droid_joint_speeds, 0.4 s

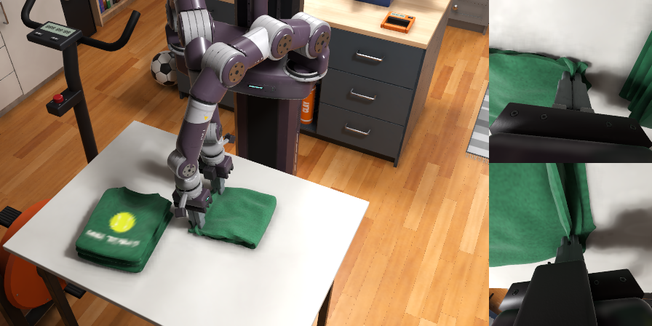R joints -35 36 60 70 20 12 15, 349 29 820, 0 9 -100, 0 -100 -9, 4. L joints -23 69 10 73 -12 31 -145, 490 30 820, 0 12 -99, 1 -99 -12, 6. Torso joints 793. Base. Camera 1336 534 1984, -66 -28 -69, -38 93 -1

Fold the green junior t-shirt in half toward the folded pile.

[0.00, -0.04, -0.04, 0.06, -0.05, 0.02, 0.05, 0.97, 0.00, -0.04, 0.00, 0.03, 0.02, 0.02, -0.03, 0.97, 0.000, 0.000, 0.000, 0.000]
